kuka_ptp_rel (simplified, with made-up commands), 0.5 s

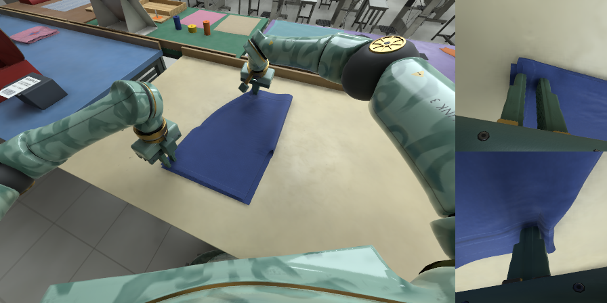R joints 107 12 -113 48 -117 77 -131, 743 -181 21, 35 -17 -92, 49 87 2, 0. L joints 76 37 -67 118 125 -135 1, 441 146 17, -5 2 -100, 82 -58 -5, 14. Torso joints 201. Base. Head -6 57. Camera 198 -7 420, 54 -5 -84, -10 -99 0

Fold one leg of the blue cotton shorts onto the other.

R: PTP_REL {A1 0.44, A2 1.15, A3 -0.16, A4 1.84, A5 -0.28, A6 -0.03, A7 0.70}
L: GRIP(13.5)
